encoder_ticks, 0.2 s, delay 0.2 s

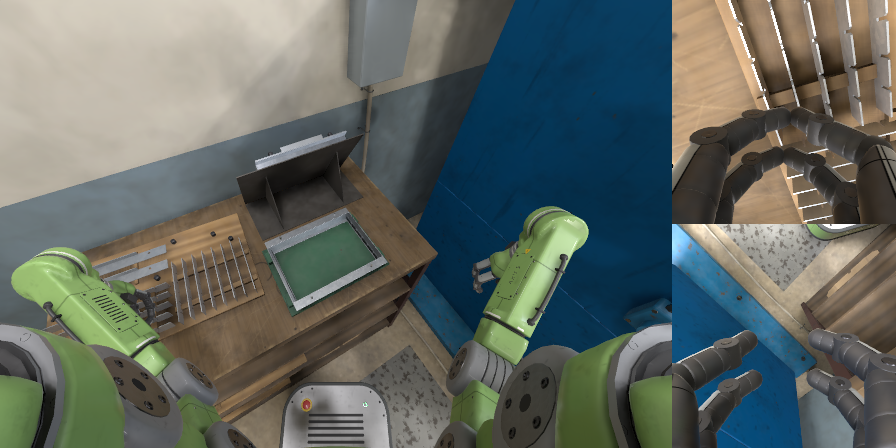R joints 35 -20 65 70 113 156 1, 383 -409 109, 0 0 -100, 22 97 0, 39, tips 18 -28 146, 18 27 147, -18 27 147, -18 -27 147. L joints 53 -28 74 64 123 144 -102, 299 494 94, 1 -1 -100, 99 14 1, 0, tips 18 11 144, 18 -2 143, -18 -6 145, -18 6 145. Torso joints 783. Base. Head 0 53. Camera 97 9 762, 60 0 -80, 0 -100 1
2449,1819,2792,2844,3334,3823,2056,39,18,-28,146,18,27,147,-18,27,147,-18,-27,147,2647,1730,2895,2782,3450,3686,892,0,18,11,144,18,-2,143,-18,-6,145,-18,6,145,783,0,0,2048,2048,2656

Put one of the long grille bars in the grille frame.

2449,1819,2791,2843,3334,3822,2056,40,18,-28,146,18,28,147,-18,28,147,-18,-28,147,2768,1840,2831,2729,3454,3670,977,9,18,13,146,18,-12,146,-18,-12,147,-18,12,147,783,0,0,2048,2048,2656
